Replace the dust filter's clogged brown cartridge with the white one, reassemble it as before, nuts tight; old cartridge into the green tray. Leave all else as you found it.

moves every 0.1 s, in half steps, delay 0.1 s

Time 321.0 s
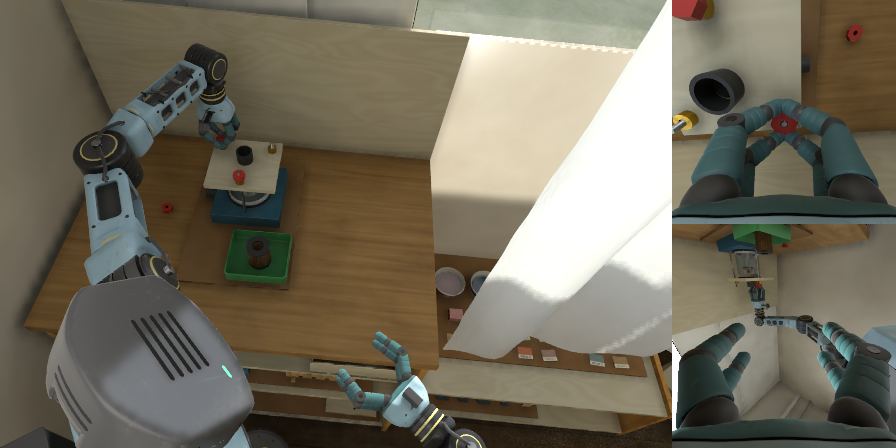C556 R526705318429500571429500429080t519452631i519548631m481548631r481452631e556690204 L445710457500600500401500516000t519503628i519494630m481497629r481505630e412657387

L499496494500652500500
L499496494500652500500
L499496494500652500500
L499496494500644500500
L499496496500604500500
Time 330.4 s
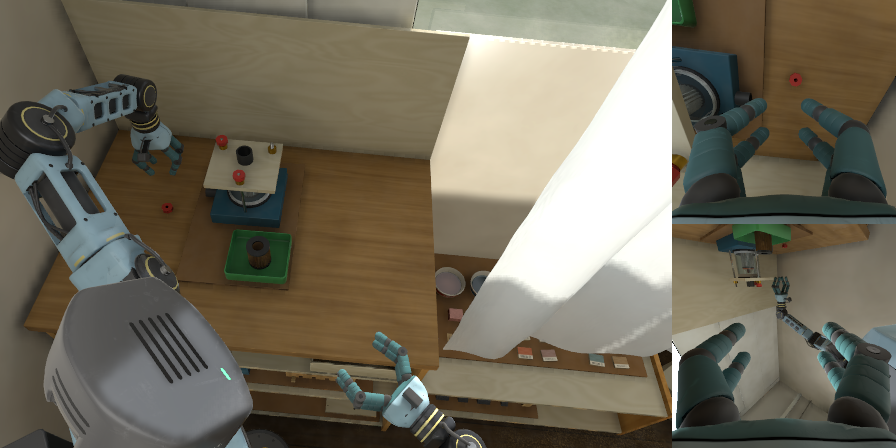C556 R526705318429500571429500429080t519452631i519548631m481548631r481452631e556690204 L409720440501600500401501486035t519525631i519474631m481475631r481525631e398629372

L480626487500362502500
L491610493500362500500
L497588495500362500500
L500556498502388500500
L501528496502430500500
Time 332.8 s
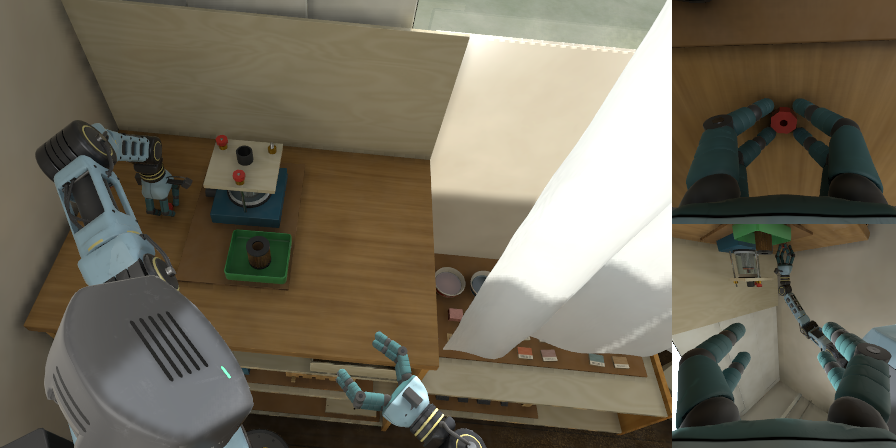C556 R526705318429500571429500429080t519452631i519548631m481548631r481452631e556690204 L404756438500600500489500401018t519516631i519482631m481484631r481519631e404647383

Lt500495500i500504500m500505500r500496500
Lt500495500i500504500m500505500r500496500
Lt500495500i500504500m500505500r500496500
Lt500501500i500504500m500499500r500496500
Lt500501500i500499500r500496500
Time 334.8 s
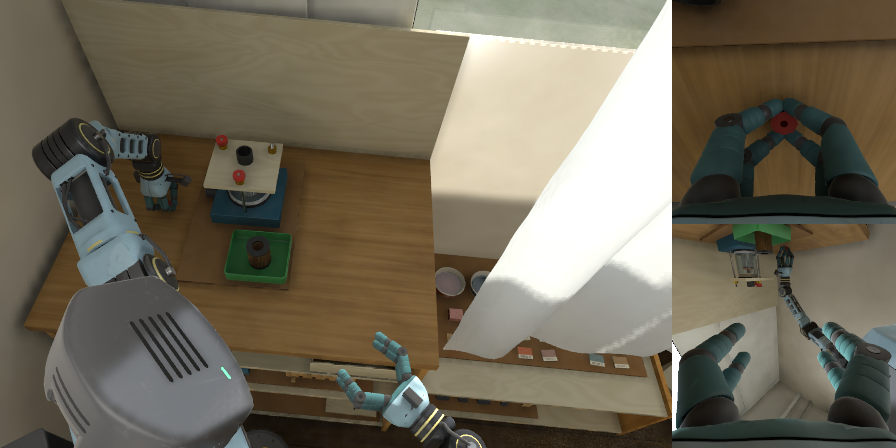C556 R526705318429500571429500429080t519452631i519548631m481548631r481452631e556690204 L404754438500600500489500401000t519505631i519492630m481495630r481508630e404646382

L500438498500436500500
L501408496500424500500m500510495e504430484
L503384496500420500500t499492497i500512495m500511495r500490496
L507370497500420500500e505414470
L520366501498420500500t499492496e501426466
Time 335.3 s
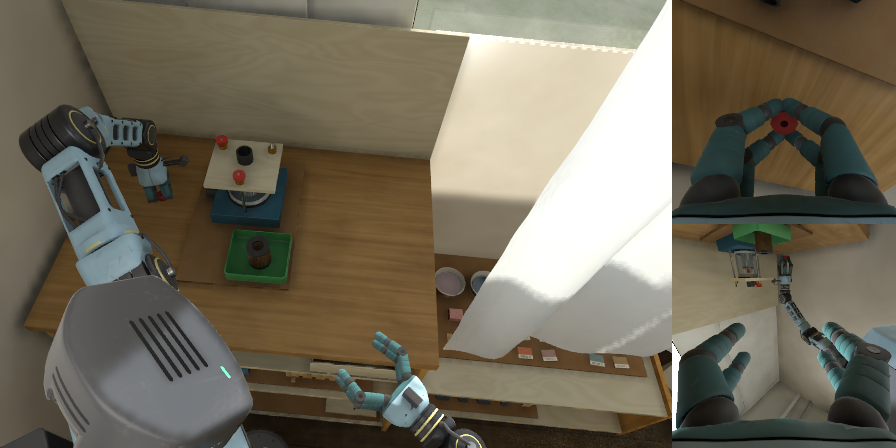C556 R526705318429500571429500429080t519452631i519548631m481548631r481452631e556690204 L404743438500600500524500403000t519505631i519492630m481495630r481508630e404635379

L537368508498420500500r500489495e503438468
L557376513498420500500e514446476
L575386515500418500500e519456485
L588398518500418500500e527466494
L600412521500418498500e528482504
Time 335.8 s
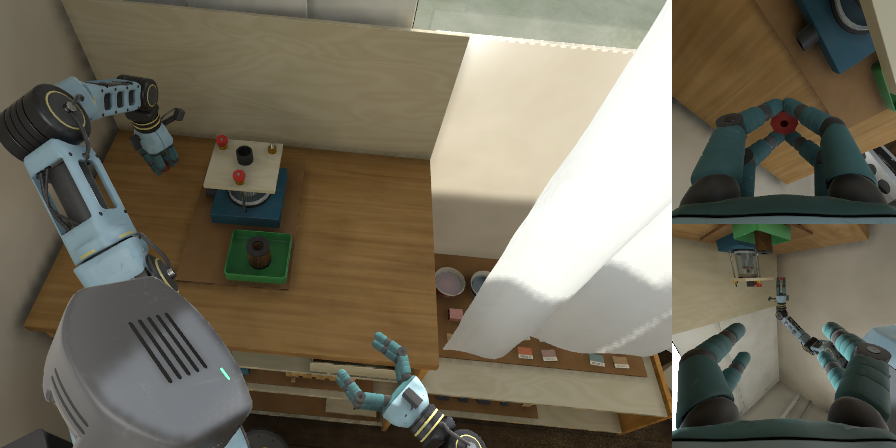C556 R526705318429500571429500429080t519452631i519548631m481548631r481452631e556690204 L411716439499600500574500433000t520504630i519492631m481496630r481506630e406621373

L608436523500420498500e540492518
L617460526500420498500e550504530
L623482527500420498500e552518540
L629492530500418498500
L633496530500418498500
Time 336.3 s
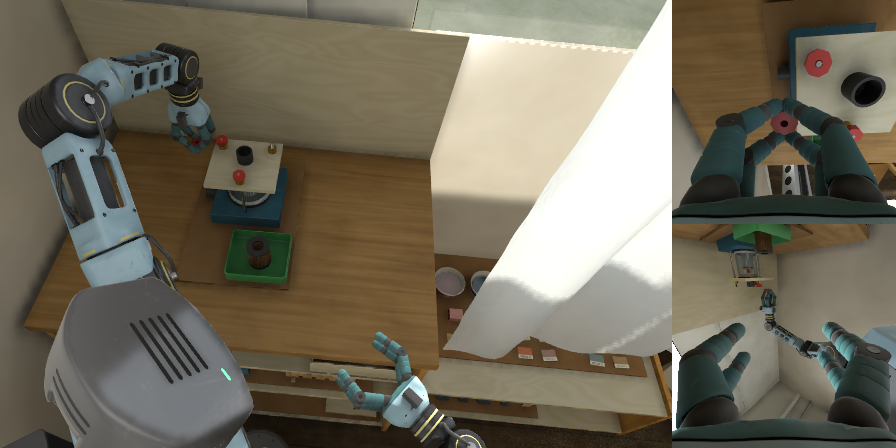C556 R526705318429500571429500429080t519452631i519548631m481548631r481452631e556690204 L436701445499600500600501492000t520504630i519492631m481496630r481506630e415619377

L635496529500418498500
L634498527500418498500
L626498525502418498500
L608500523502420498500
L586500517502420498500e573532515
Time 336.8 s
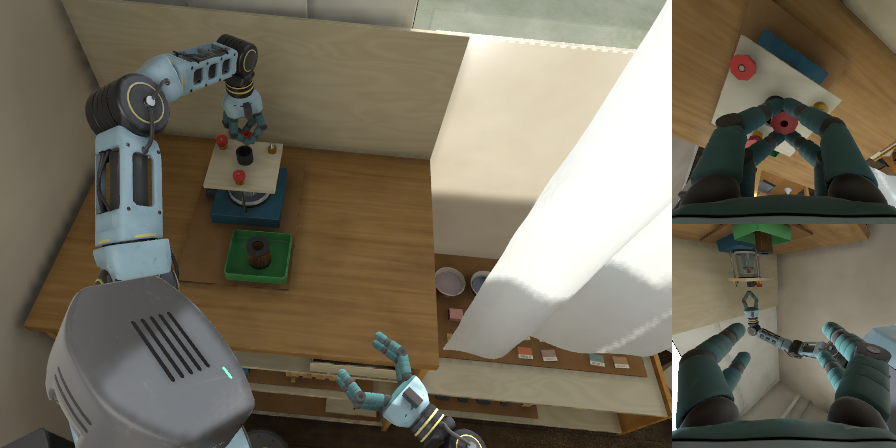C556 R527705318429500571429500429080t519452631i519548631m481548631r481452631e556690204 L464700452499600499587501550000t520504630i519492631m481496630r481506630e434624385

L557500511502434498500e547528511
L528498504502458498500
L508498499
Lt499493497i500510496m500508496r500493497
Lt499495498i500508497m500506497r500495498
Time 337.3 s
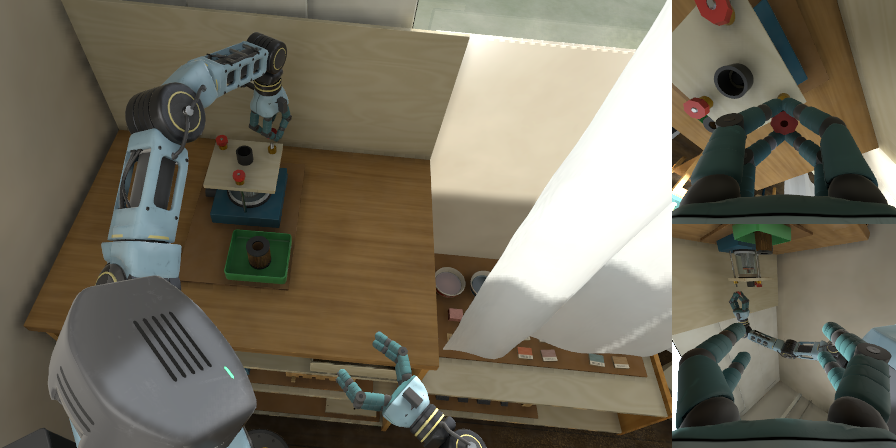C556 R527705318429500571429500429080t519452631i519548631m481548631r481452631e556690204 L476701455499600500560501580000t520504630i519492631m481496630r481506630e443628387

hold
L498500498
L498512498500508500500
L496524497500516500500
L497532495500518500500
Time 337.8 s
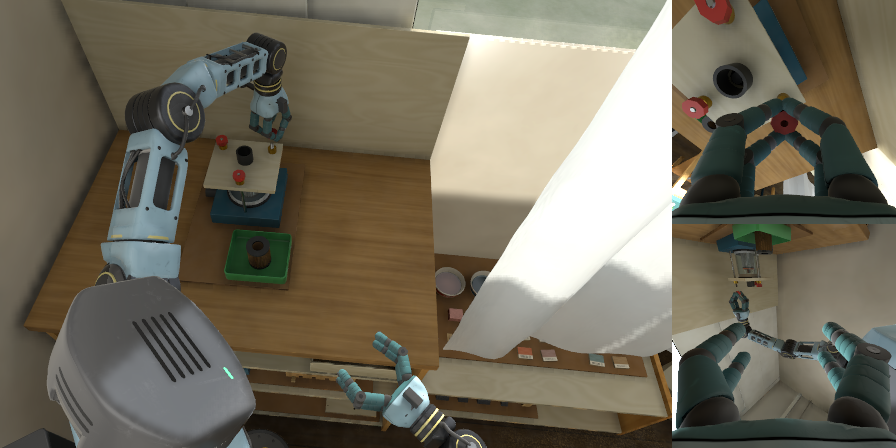C556 R527705318429500571429500429080t519452631i519548631m481548631r481452631e556690204 L476701455500600500560500580000t520505631i519492631m481496630r481506630e443628387

L497532495500516498500
L499528496
L499524496500514500500
L499516496500550500500
L499508496500596500500
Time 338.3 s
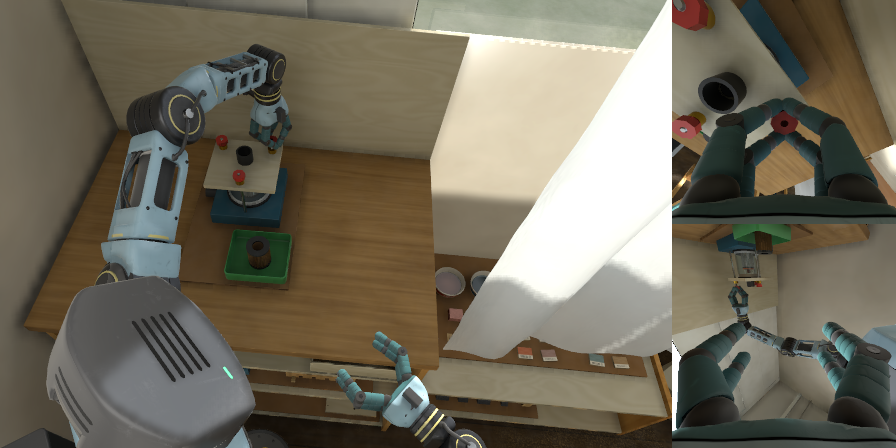C556 R526705318429500571429500429080t519452631i519548631m481548631r481452631e556690204 L476708455500600500568500573000t520505631i519492631m481496630r481506630e443631389

L501502496500632500500
L501500496500648500500t499493497i500511495m500509496r500492496
L501498496500652498500t499493497i500512495m500510495r500491496e491512505
L501498496500652498500i500512494r500490495
L501498496500652498500m500510495
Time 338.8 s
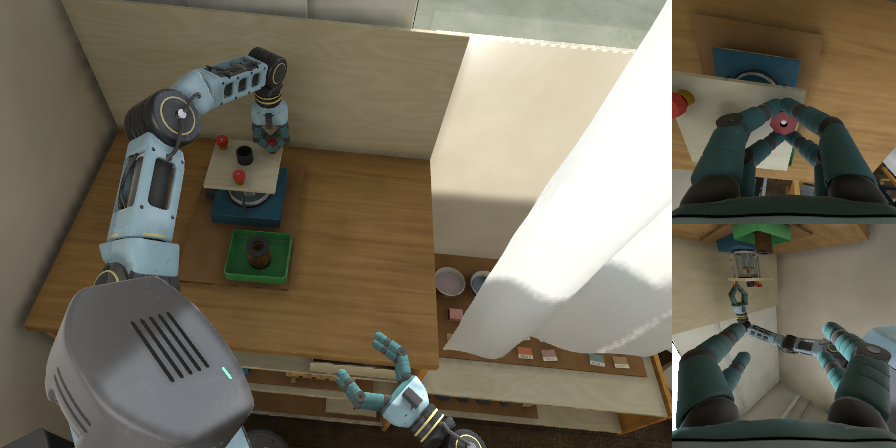C556 R526705318429500571429500429080t519452631i519548631m481548631r481452631e556690204 L476709455500600500600500495000t520503630i519492631m481497630r481506630e440634390

L501498496500652500500t499494497i500513494
L501498496500652500500
L501498496500652500500
L501498496500652500500
L501498496500652500500
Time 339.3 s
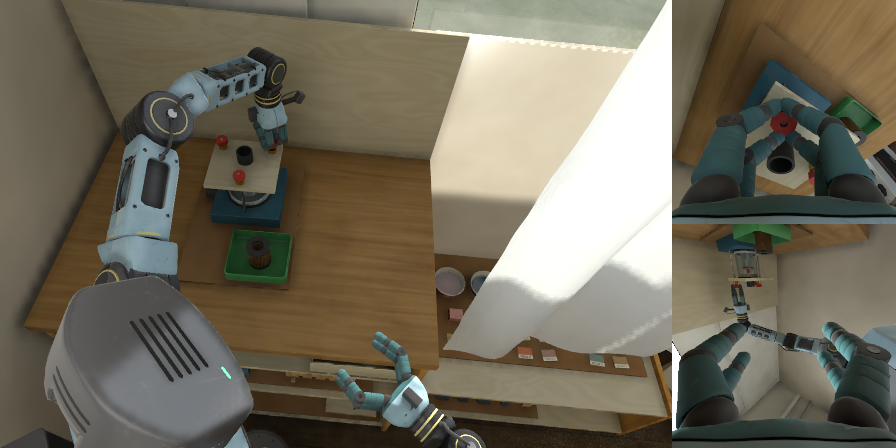C556 R526705318429500571429500429080t519452631i519548631m481548631r481452631e556690204 L476709455500600500540500408000t520502630i519492631m481497630r481506630e438637390

L501498494500652500500
L501498494500652500500
L501498494500652500500e500506502
L501498494500652500500
L501498494500652500500
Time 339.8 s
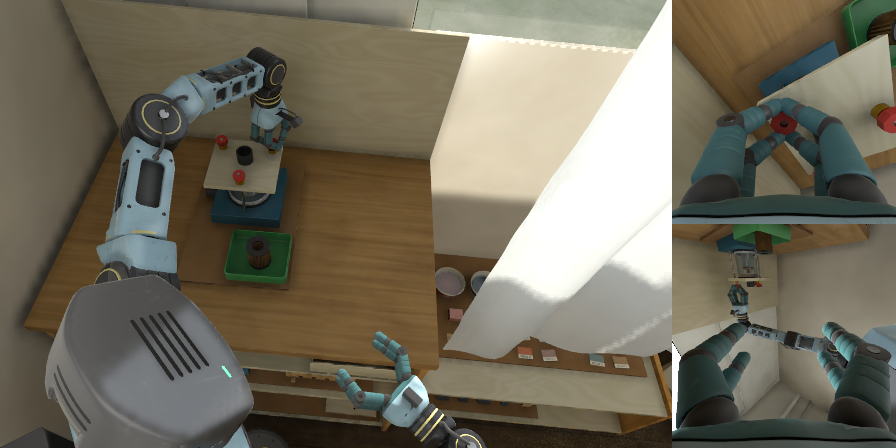C556 R526705318429500571429500429080t519452631i519548631m481548631r481452631e556690204 L476710455500600500435500424000t520502630i519492631m481497630r481506630e435639391

L501498494500652500500
L501498494500652500500
L499498494500652500500
L499498494500652500500
L499498494500652500500
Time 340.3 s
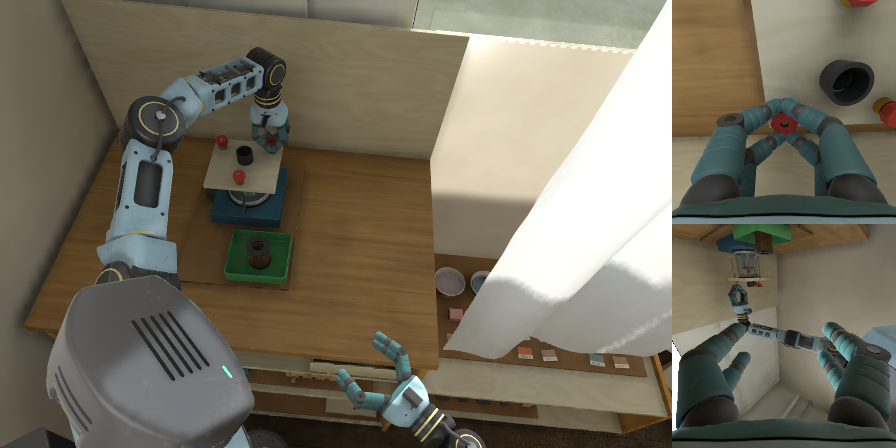C556 R526705318429500571429500429080t519452631i519548631m481548631r481452631e556690204 L476710455500600500401500513000t520502630i519493630m481498629r481506630e434641391

L499498494500652500500
L499498494502652500500
L499498496502652500500
L499498496502644500500
L499498496500602500500
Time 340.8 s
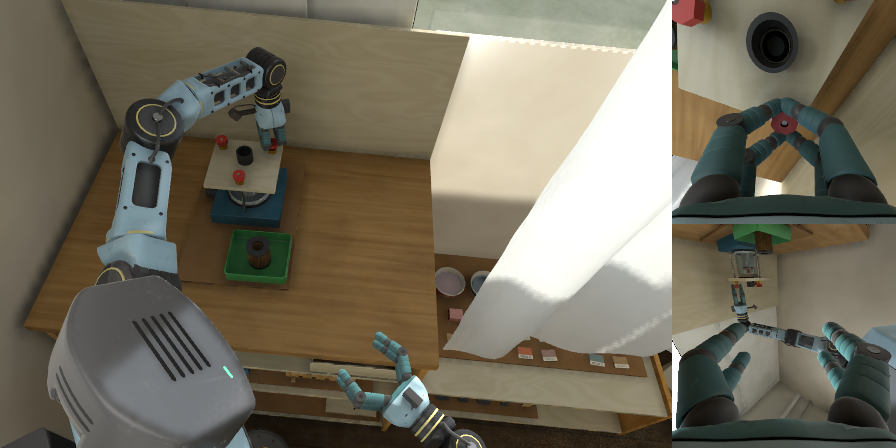C556 R526705318429500571429500429080t519452631i519548631m481548631r481452631e556690204 L476710455500600500478500598000t520502630i519493630m481498629r481507630e433642391

L499498496500554500500
hold
hold
hold
hold
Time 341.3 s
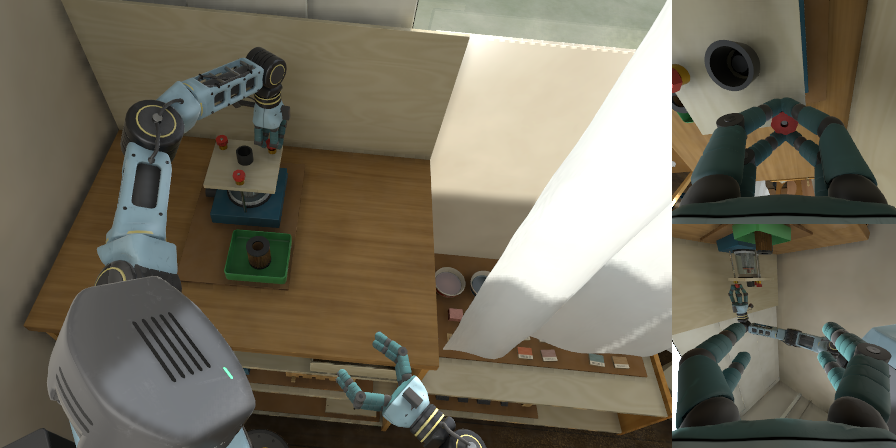C556 R526705318429500571429500429080t519452631i519548631m481548631r481452631e556690204 L476710455500600500523500597000t520502630i519493630m481498629r481507630e433643392

hold
hold
hold
L499498494
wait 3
Lt499496497i500510495m500507496r500491496
L499498496500498500500t499503500i500502498m500499499r500499499
L499498496500496500500t499510501i500494500m500489501r500506501
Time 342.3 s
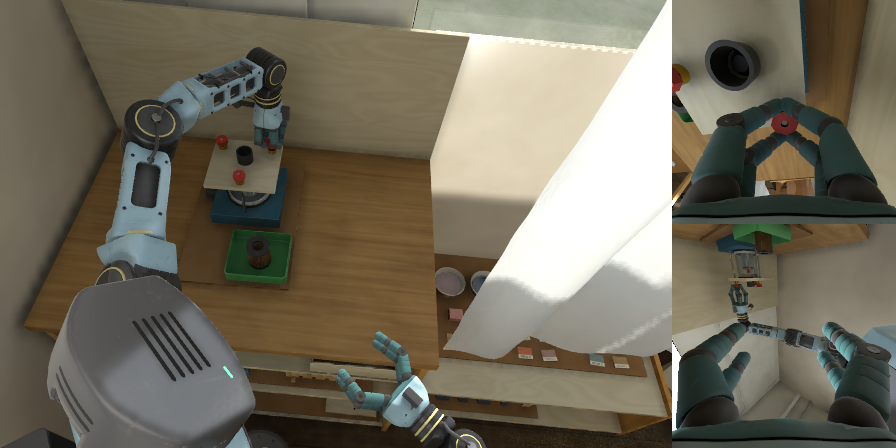C556 R526705318429500571429500429080t519452631i519548631m481548631r481452631e556690204 L476710455500600500523500597000t520502630i519493630m481498629r481507630e433643391

L499498496500488500500t499512501i500491501m500486502r500509501
L499498496500452500500t499512501i500490501m500486502r500509501
L499498496500410500500t499509501m500490501r500508501
L499498496500378500500t499503500i500498500m500497500r500503500
L499496496500362500500t499499500r500500501
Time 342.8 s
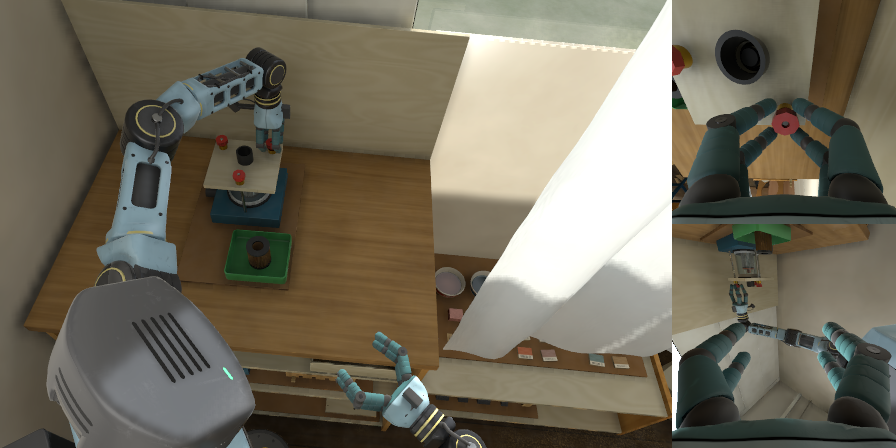C556 R526705318429500571429500429080t519452631i519548631m481548631r481452631e556690204 L476710455500600500499500600018t519517631i519484631m481483631r481516631e433643391

L499496496500356500500t500498500r500499500
L499496496500354500500m500501500
L499498496500352500500m500501500
L498498498500352500500
L498498498500352500500
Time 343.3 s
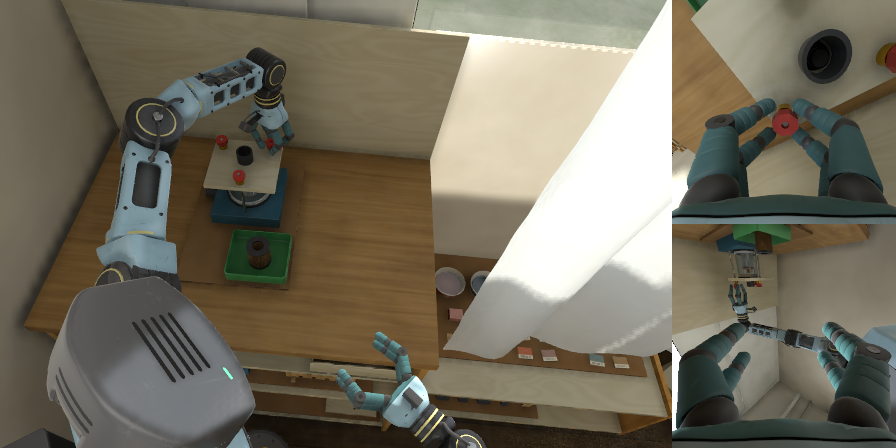C556 R526705318429500571429500429080t519452631i519548631m481548631r481452631e556690204 L476710454500600500414500550017t519516631i519483631m481483631r481516631e434642391

L498496498500354500500
L499496496500354500500e510486498
L499496496500354500500
L499498496500354500500
L499498496500354500500
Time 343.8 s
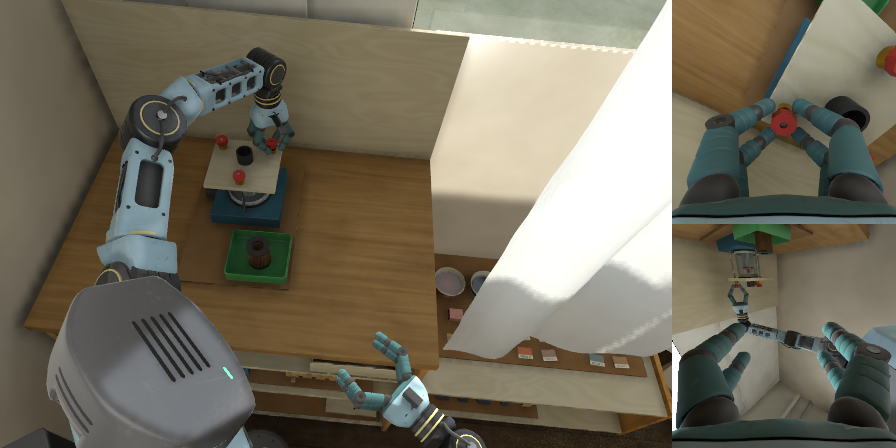C556 R526705318429500571429500429080t519452631i519548631m481548631r481452631e556690204 L476710455500600500415500448017t519516631i519483631m481484631r481516631e435639391

L499498496500352500500
L499498496500352500500
L499496496500352500500
L499496496500354500500
L499496496500354500500e517486496
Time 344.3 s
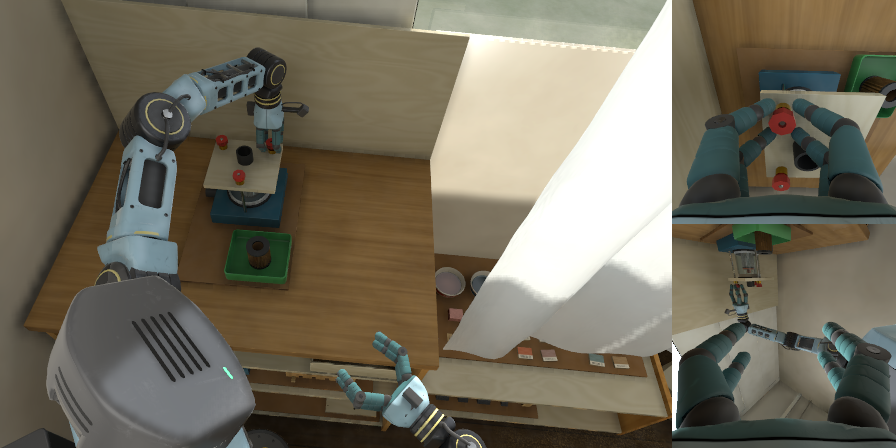C556 R526705318429500571429500429080t519452631i519548631m481548631r481452631e556690204 L476710455500600500505500400017t519516631i519483631m481484631r481516631e436638391

L498498498502354500500
L498498498502354500500
L499498496500352500500
L499496496500352500500
L499496496500352500500
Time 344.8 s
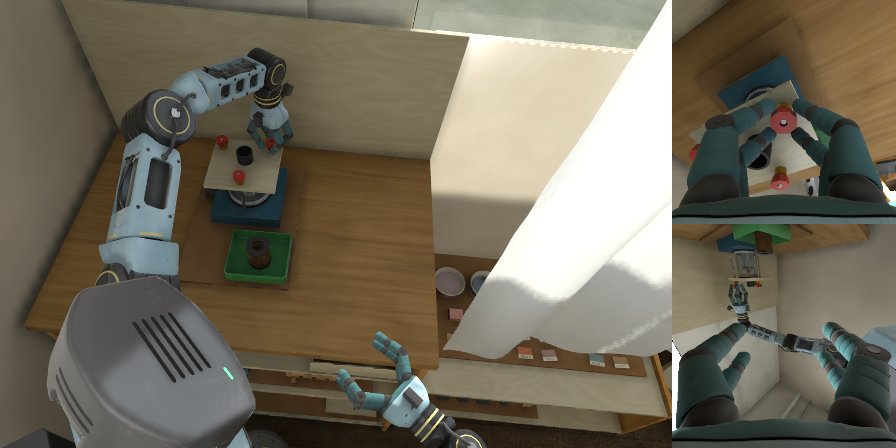C556 R527705318429500571429500429080t519452631i519548631m481548631r481452631e556690204 L476710455500600500590500457017t519516631i519483631m481484631r481516631e439635390

L499496496500354500500
L501498496500362500500e523488495
L501498496500402500500
L498498498500446502500
hold
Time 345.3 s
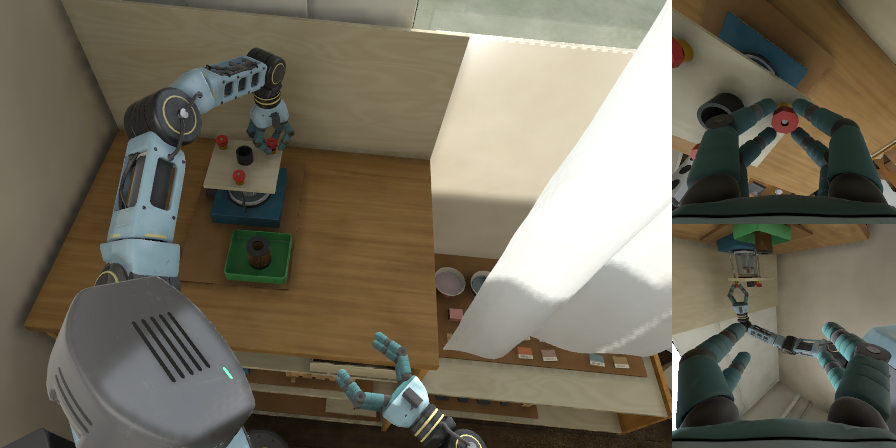C556 R526705318429500571429500429080t519452631i519548631m481548631r481452631e556690204 L476710455500600500585500553017t519516631i519483631m481484631r481516631e442632389

L499496496500496500500
hold
hold
L499498496
Lt500495500i500504500m500504500r500495500
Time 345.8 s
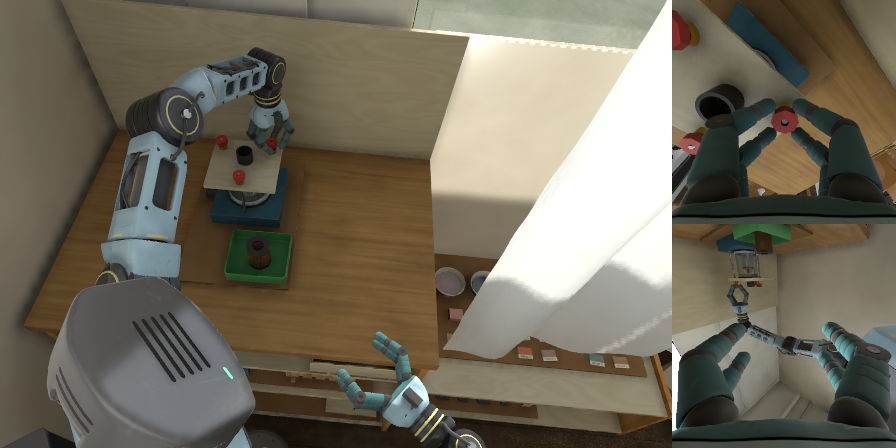C556 R526705318429500571429500429080t519452631i519548631m481548631r481452631e556690204 L476709454500600500580500560017t519516631i519483631m481484631r481516631e442632389

L498498498500504500500
L498498498500528500500t500495500i500504500m500505500r500495500
L499498496500572500500t500495500i500504500m500505500r500495500
L499498496502612500500t500494500i500504500m500505500r500495500
L499498494502634500500t500494500i500504500m500505500r500495500
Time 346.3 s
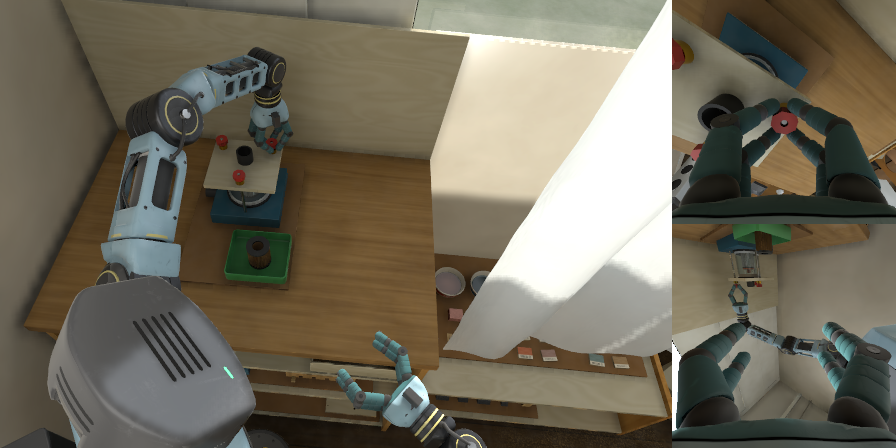C556 R526705318429500571429500429080t519452631i519548631m481548631r481452631e556690204 L476709455500600499592500540006t519510631i519488631m481489631r481510631e442633389

L499498494500644500500t499494500i500505500m500505500r500500499
L499498496500646500500i500500499m500506500r500500499e493514505
L499498496500648500500t499493496i500509496m500509496r500490496
L499500496500648500500t499488493i500517491m500516491r500481492
L499498496500646500500t499485491i500523488m500522486r500476487
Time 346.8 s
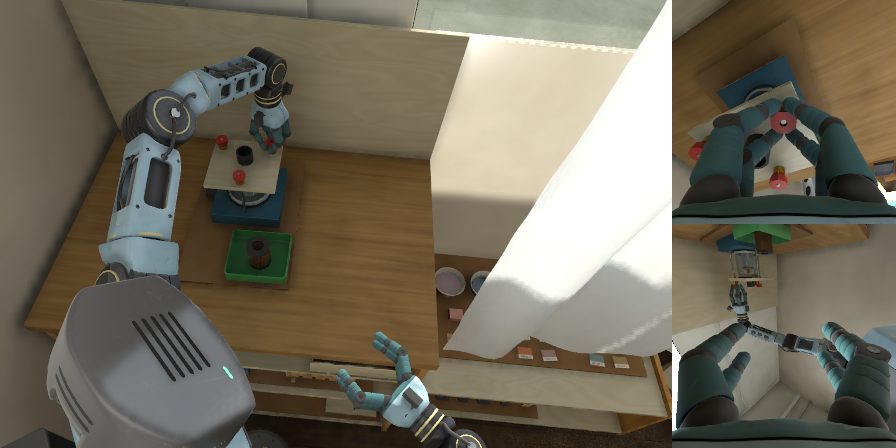C556 R526705318429500571429500429080t519452631i519548631m481548631r481452631e556690204 L476709455500600500580500440000t520506631i519490631m481492632r481508631e439635390

L499498496500646500500m500520488r500479488
L499496496500646500500
L499496496500648500500t499489494
L499496496500648500500
L501496496500648500500e502506502
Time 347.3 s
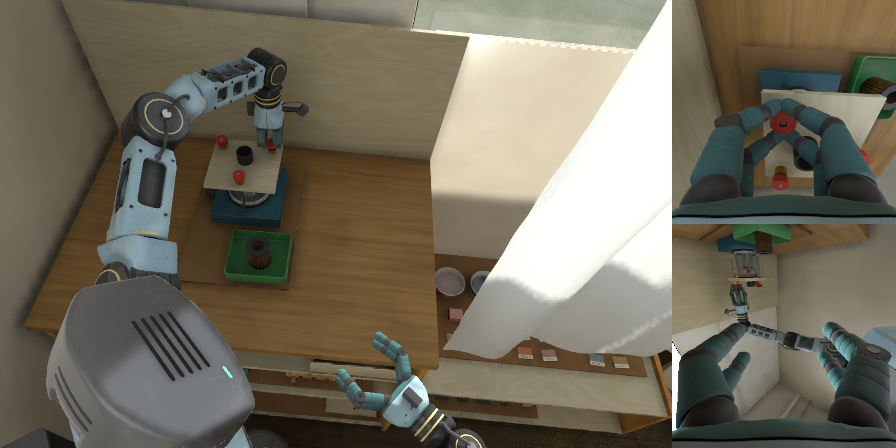C556 R526705318429500571429500429080t519452631i519548631m481548631r481452631e556690204 L476710455500600500486500401000t519503630i519492630m481494630r481506630e436638391

L501496496500646500500
L501496494500646500500
L501496494500646500500
L501496494500648500500
L501496494500648500500
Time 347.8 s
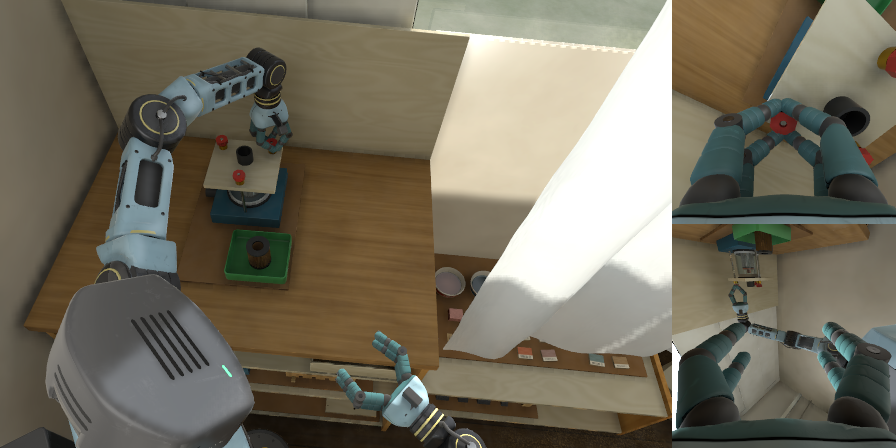C556 R526705318429500571429500429080t519452631i519548631m481548631r481452631e556690204 L476710455500600500406500465000t519503630i519492630m481494630r481506630e435640391

L501496494500648500500
L499496494500646500500
L499496494500646500500
L499496494500646500500
L499496494500648500500
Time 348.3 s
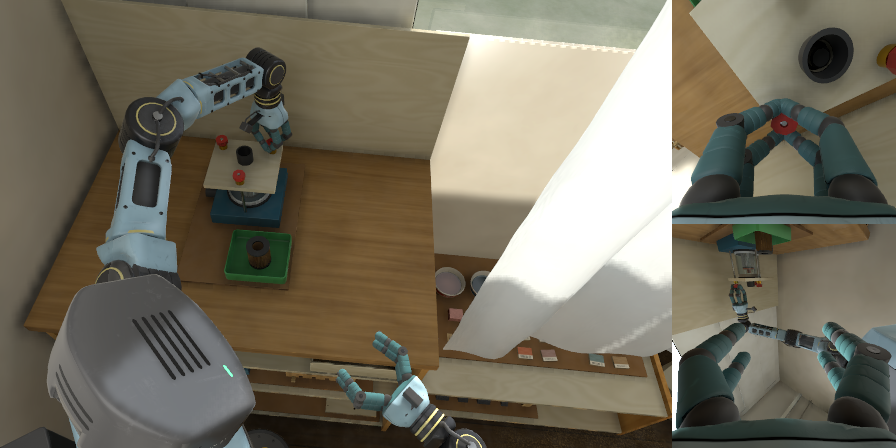C556 R527705318429500571429500429080t519452631i519548631m481548631r481452631e556690204 L476710455500600500425500566000t520501628i519494629m481495630r481506630e433641391

L499496494500648500500
L499496494500648500500
L499496494500622502500
L499496494502576502500
hold
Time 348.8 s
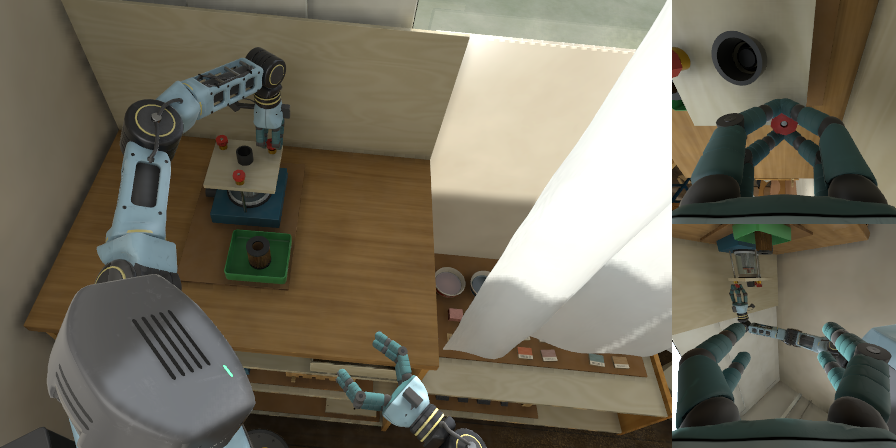C556 R527705318429500571429500429080t519452631i519548631m481548631r481452631e556690204 L476710455500600499516500599000t520501628i519494629m481495630r481506630e433643392

hold
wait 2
L499496494500498500500t499493496i500515492m500516491r500482490
L499496494500496500500t499502500i500506497m500506496r500493496
L499496494500494500500t499512502i500494501m500494500r500505500
L499496496500486500500t499514502i500490501m500490501r500509500
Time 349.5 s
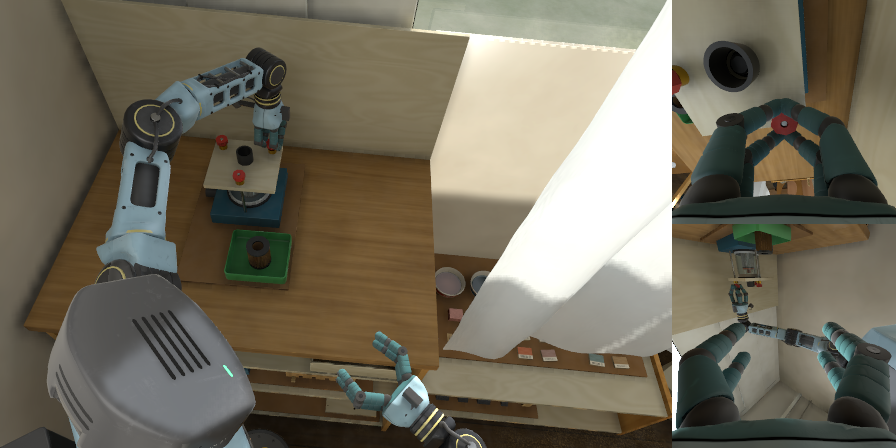C556 R526705318429500571429500429080t519452631i519548631m481548631r481452631e556690204 L476710455500600500523500597000t520502629i519494630m481494630r481507630e433643391

L501496496500450500500t499514502i500489502m500488502r500510501
L498498498500410500500t499510501i500492501m500490501r500509501
L498498498500376500500t499504501i500497501m500496501r500504501
L498498498500362500500t500499500m500499500r500501500
L499496496500356500500i500501500m500501500r500499500
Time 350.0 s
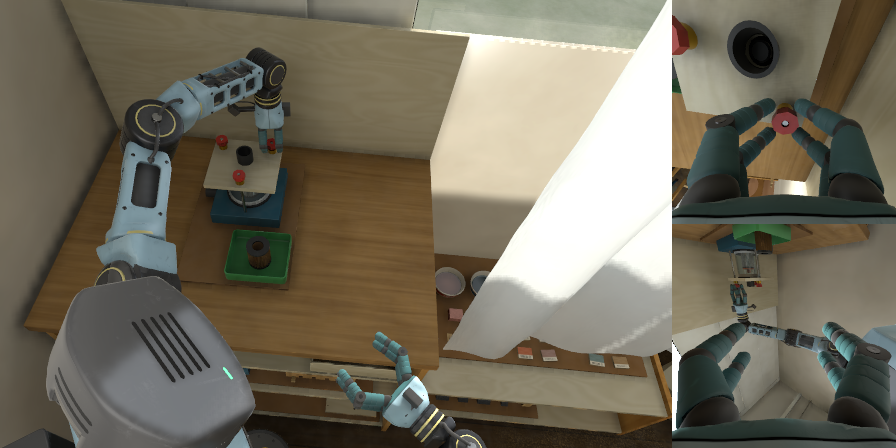C556 R526705318429500571429500429080t519452631i519548631m481548631r481452631e556690204 L476710455500600500490500600019t519518631i519483631m481483631r481517631e433643391

L499498494500354500500t500498500
L499498494500354500500
L499498496500354500500m500501500r500499500
L498498498500352500500
L498498498500352500500
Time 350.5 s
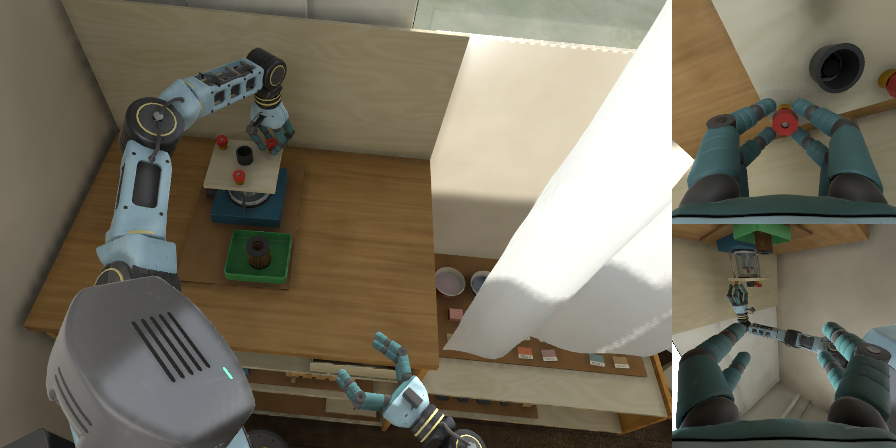C556 R526705318429500571429500429080t519452631i519548631m481548631r481452631e556690204 L476710454500600500409500541017t518516631i519484631m481483631r481517631e434641391

L499496496500352500500
L499496496500354500500e512486498
L499496496500354500500
L499498496500354500500
L499498496500352500500
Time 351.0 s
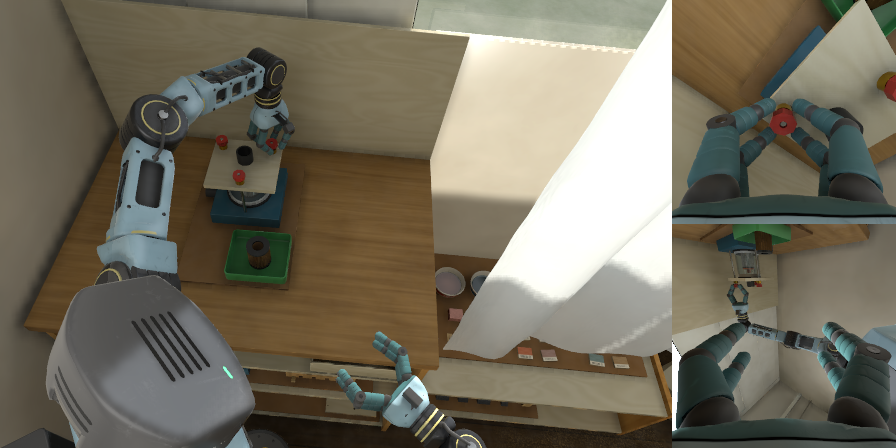C556 R526705318429500571429500429080t519452631i519548631m481548631r481452631e556689204 L476710455500600500428500431016t518516631i519484631m481484631r481516631e435639391

L499498496502352500500
L498496498502352500500
L499496496502354500500
L499498496500354500500
L499498496500354500500e519488497
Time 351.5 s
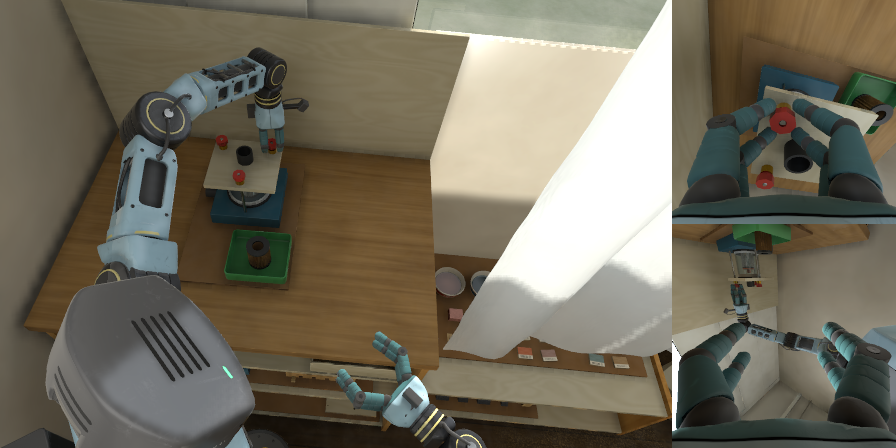C556 R526705318429500571429500429080t519452631i519548631m481548631r481452631e556689204 L476710455500600500527500404016t518516631i519484631m481484631r481516631e437637391

L498498498500354500500
L500496498502354500500
L501498496502352500500
L499498496502352500500
L499498496500352500500
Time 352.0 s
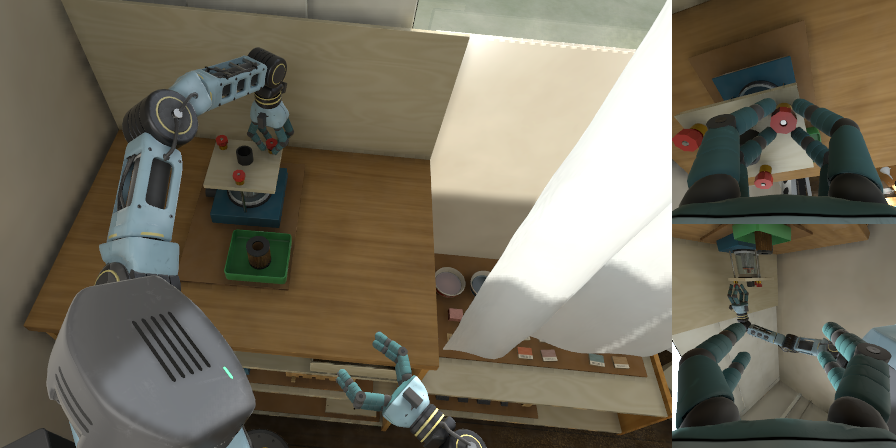C556 R527705318429500571429500429080t519452631i519548631m481548631r481452631e556689204 L476710455500600500597500477016t518516631i519484631m481484631r481516631e439635390

L499496496500362500500e521488495
L499496496500402500500
L499498496500448500500
hold
hold
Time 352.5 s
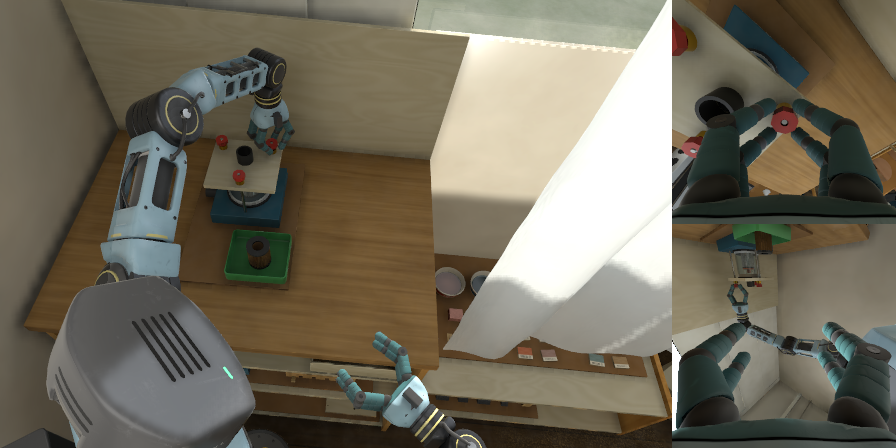C556 R527705318429500571429500429080t519452631i519548631m481548631r481452631e556690204 L476710455500600500581500558016t518516631i519484631m481484631r481516631e442632389

hold
L498496498t500495500i500505500m500505500r500495500
L498496498500510500500
L499496496500550500500t500495500i500505500m500505500r500495500
L499498496500592500500t500500499i500505500m500505500r500495500
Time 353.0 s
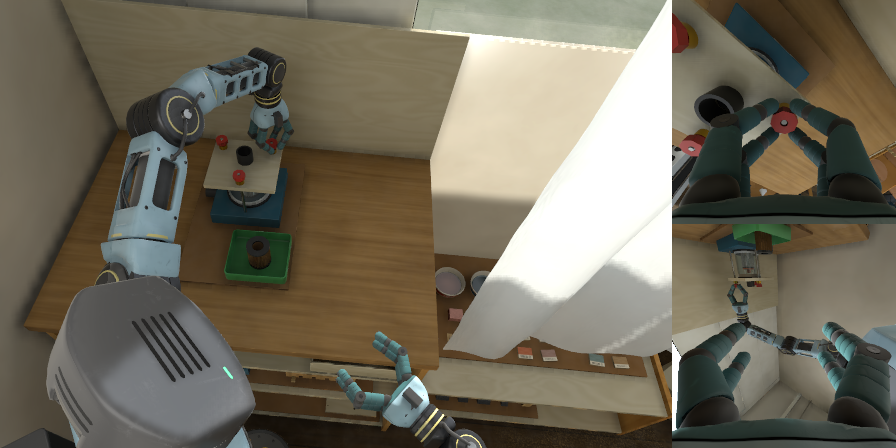C556 R526705318429500571429500429080t519452631i519548631m481548631r481452631e556690204 L476710455500600499582500557009t518513631i519488631m481488631r481512631e442633389

L499498496500626500500t500501500i500506500m500505500r500495500
L499498496502640500500i500501500m500501500r500495500
L499498496500646498500t500494498i500509496m500507497r500492497
L501498496500646498500t500488495i500517491m500515492r500485492e493510503
L501498496500646500500t500484493i500524487m500521488r500479488
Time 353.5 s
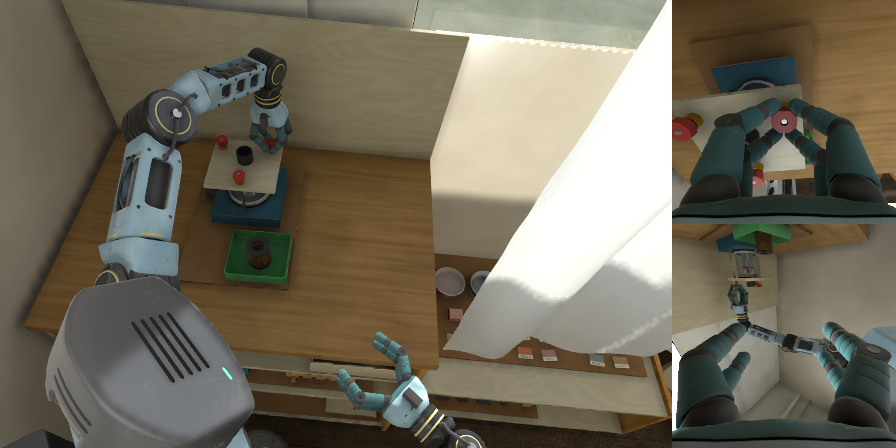C556 R526705318429500571429500429080t519452631i519548631m481548631r481452631e556690204 L476710455500600500598500480007t519512631i519489632m481491631r481509632e439635390

L501496496500648500500t500487494i500523487
L501496494500648500500t500489495i500520489
L499496494500648498500
L499496494500646498500m500519490
L499496494500646500500t499490495
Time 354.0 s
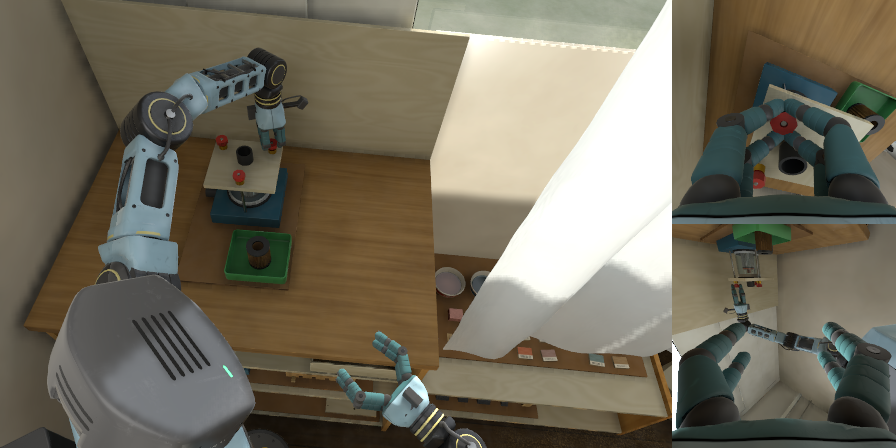C556 R526705318429500571429500429080t519452631i519548631m481548631r481452631e556690204 L476710455499600500528500404000t519506629i519494630m481494629r481506630e437637390

L501496494500646500500
L501496494500648500500
L501496494500648500500
L499496494500648500500
L499496494500646500500
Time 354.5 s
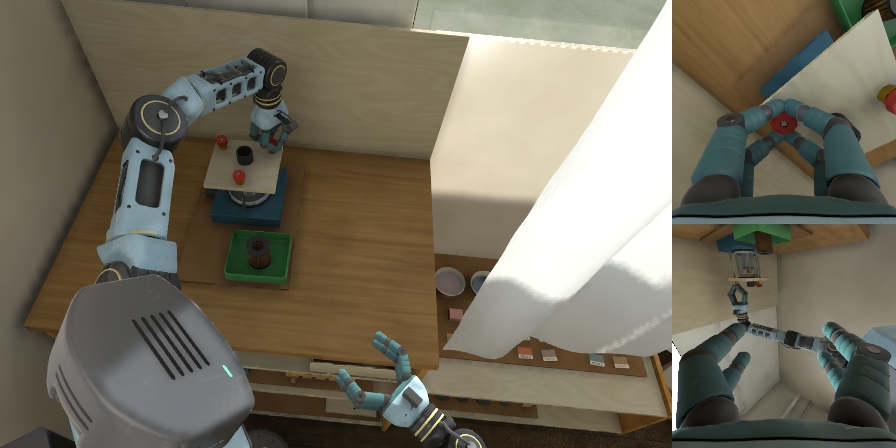C556 R526705318429500571429500429080t519452631i519548631m481548631r481452631e556690204 L476710455500600500422500437000t519506629i519494630m481495630r481506630e435640391

L499496494500646500500
L499496494498646500500
L499496494500648500500
L499496494500648500500
L497494493500648500500
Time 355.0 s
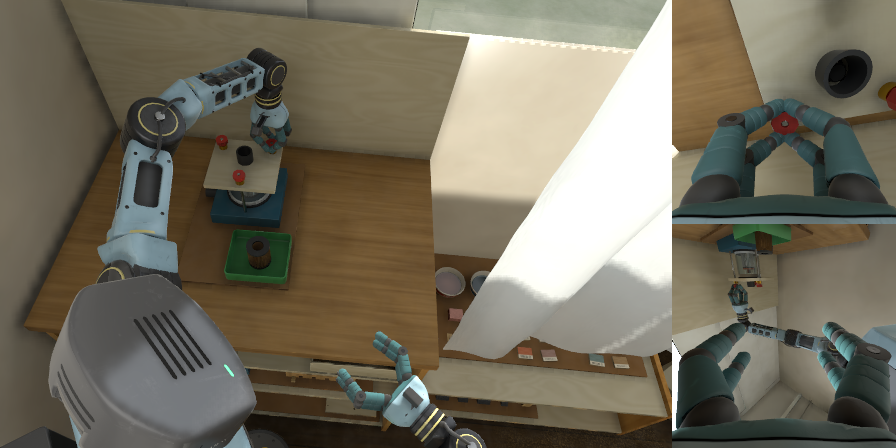C556 R527705318429500571429499429080t519452631i519548631m481548631r481452631e556690204 L476710455500600500408500539000t519506629i519495630m481498629r481504629e434642391

L497494493500646500500
L497494493500646500500
L499494496500646500500
L499494496500640500500
L499494496502600500500
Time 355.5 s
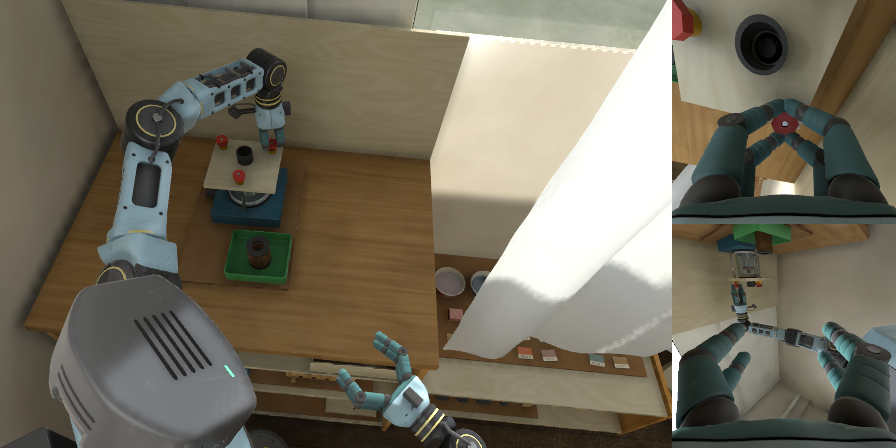C556 R527705318429500571429500429080t519452631i519548631m481548631r481452631e556690204 L476710455500600499490501599000t520506629i519495630m481498629r481504629e433643391

L499494496502554500500
hold
hold
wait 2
L499494496500498500500t499492496i500516491m500513492r500485492
L499494496500496500500t499499499i500506496m500503497r500496497
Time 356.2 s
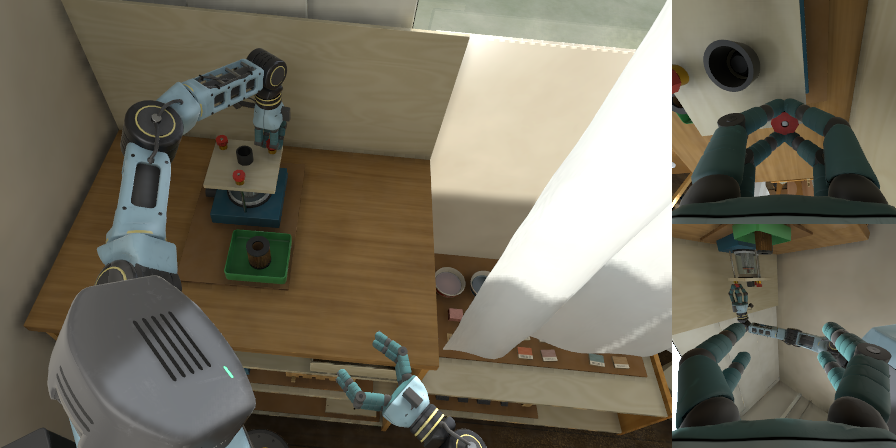C556 R526705318429500571429500429080t519452631i519548631m481548631r481452631e556690204 L476710455500600500523500597000t520506629i519495630m481498629r481504629e433643392

L499494496500494500500t499507502i500494501m500491502r500508501
L499496496500488500500t499510502i500490501m500487502r500512502
L499496496500452500500t499510502i500489501m500486502r500512502
L499496496500412500500t499507501i500490501m500489501r500511501
L499498496500378500500t500502501i500495501m500496501r500505501
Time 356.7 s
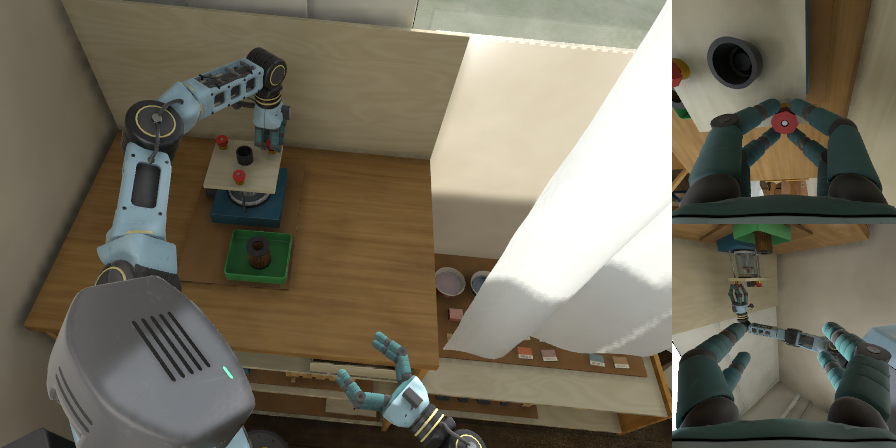C556 R526705318429500571429500429080t519452631i519548631m481548631r481452631e556690204 L476710455500600500514500599012t519515631i519487631m481487631r481513631e433643392

L499498496500362500500t500499500i500500501m500501500r500501500
L499498496500356500500i500502500m500502500r500498500
L499498496502354500500
L499498496500354500500
L499498496500352500500e510490500
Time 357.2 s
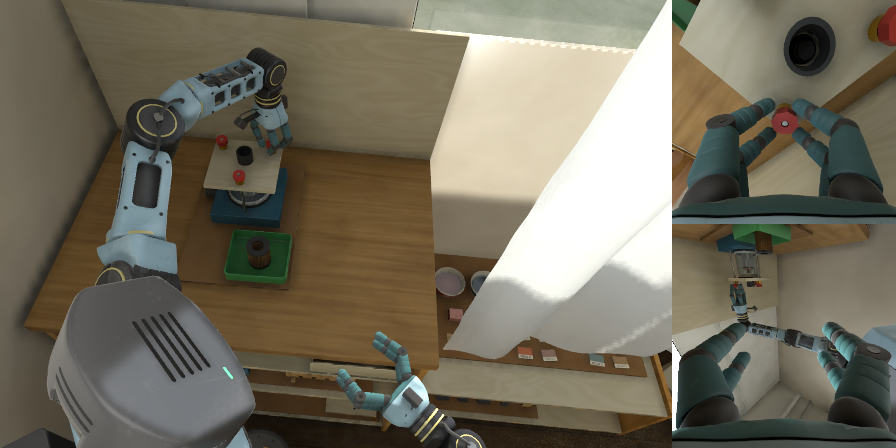C556 R526705318429500571429500429080t519452631i519548631m481548631r481452631e556690204 L476710455500600500426500568017t518516631i519483631m481484631r481517631e434642391

L498496498500352500500
L498496498500352500500
L499498496500354500500
L499498496500354500500
L499498496500354500500
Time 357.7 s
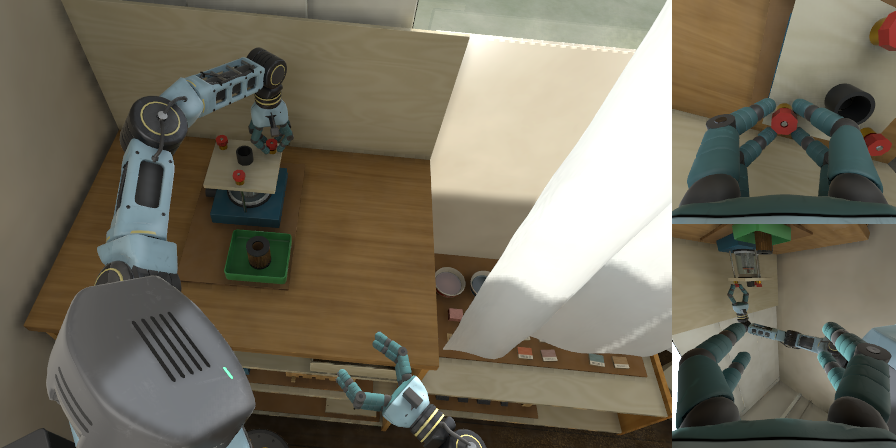C556 R526705318429500571429500429080t519452631i519548631m481548631r481452631e556690204 L476710455500600500406500467016t518516631i519484631m481484631r481516631e435640391

L499496496502354500500
L499496496502354500500e512486498
L499498496500354500500
L499498496500352500500
L498498498500352500500
